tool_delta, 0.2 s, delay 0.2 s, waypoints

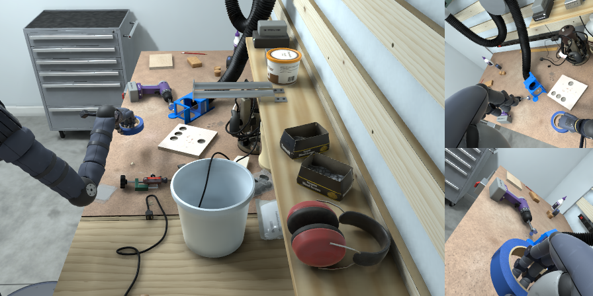R -409 907 1480, 4 96 29, 12 -29 95, 13, tips 16 29 124, 21 62 125, 4 54 125, -12 55 122, -28 56 109. L -530 310 1310, 0 100 0, -69 0 -72, 96, tips 15 12 123, 21 -106 124, 4 -106 125, -13 -107 122, -28 -104 102. Camera 1044, 0 56 83, 100 0 0

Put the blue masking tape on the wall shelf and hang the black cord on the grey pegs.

R457504407500496513487t501534485i499482493m500491495r501494497l500501500 L501500500
